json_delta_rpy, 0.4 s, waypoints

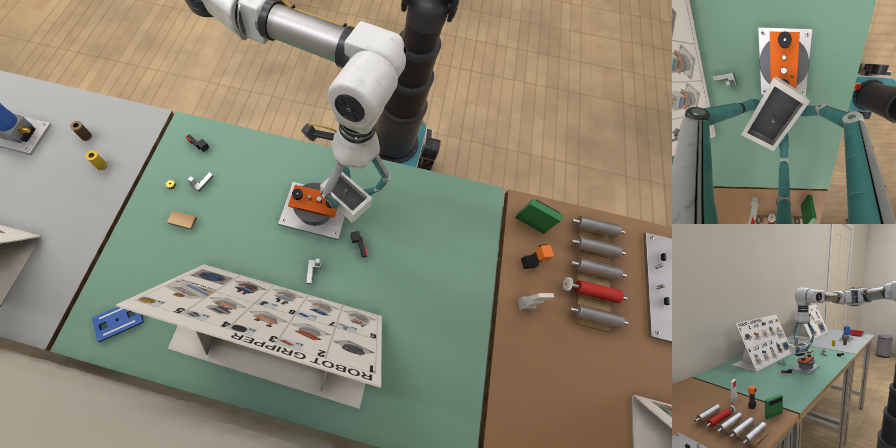R 541 -54 149, 1 1 -100, -90 44 0, 58, tips 0 -47 199, 23 17 199, -26 15 198. Base. Camera 924 12 875, -38 -9 -92, -29 96 2

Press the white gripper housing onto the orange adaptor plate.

{"arm": {"position": {"x": -9.8, "y": -77.8, "z": -14.5}, "rotation": {"roll": -0.3, "pitch": 0.4, "yaw": 27.3}, "grip": 0.24, "thumb": {"thumb_x": 0.0, "thumb_y": 22.4, "thumb_z": -3.3}, "index": {"index_x": -5.9, "index_y": -19.6, "index_z": -4.0}, "middle": {"middle_x": 1.7, "middle_y": -11.8, "middle_z": -2.0}}, "base": {"forward": 0.0, "left": -0.1, "turn_left": 0.0}}
